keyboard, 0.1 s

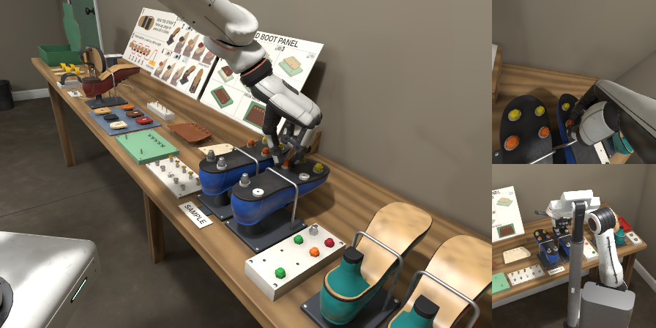R 110 326 638, 0 100 1, 100 0 -8, 1, tips 18 50 176, 24 82 178, 9 64 89, -15 61 80, -31 59 72. Base. Camera 458, 3 48 88, 100 -6 0

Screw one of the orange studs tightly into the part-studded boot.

> e5 x1
